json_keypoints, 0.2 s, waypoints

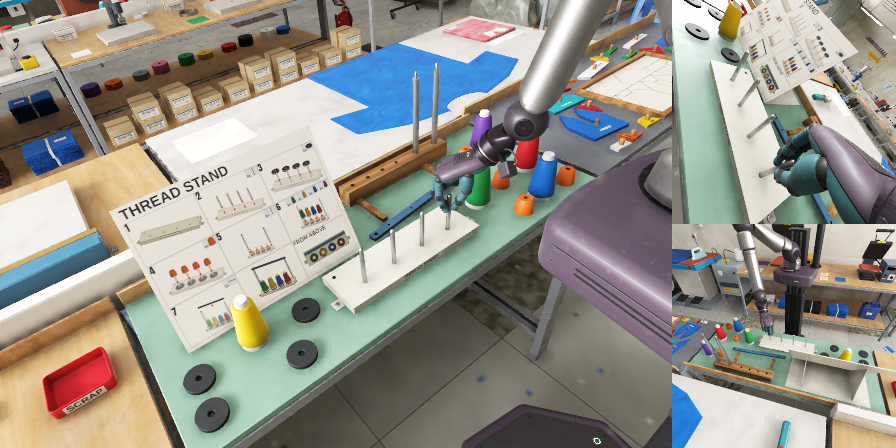R 465 22 89, 7 -1 -100, 67 75 4, 0, tips 15 39 124, 24 54 125, 6 53 125, -10 42 57, -21 41 52. Base. Camera -110 528 690, 71 -29 -64, -46 -88 -11
{"arm": {"points": [456.7, 23.6, 208.7, 458.6, 14.6, 88.6, 472.0, 29.6, 89.4], "thumb": [14.9, 38.7, 124.3], "index": [23.6, 54.4, 125.1], "middle": [5.7, 53.3, 124.7], "ring": [-10.1, 41.9, 57.3], "little": [-21.5, 40.8, 52.0]}, "base": [0.0, 0.0, 0.000]}

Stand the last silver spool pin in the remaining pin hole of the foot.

{"arm": {"points": [456.6, 23.6, 206.9, 458.6, 14.5, 86.8, 471.8, 29.4, 87.6], "thumb": [14.9, 38.1, 124.3], "index": [23.6, 55.4, 125.6], "middle": [5.7, 53.8, 124.7], "ring": [-10.5, 41.4, 57.8], "little": [-20.7, 40.0, 52.6]}, "base": [0.0, 0.1, 0.000]}
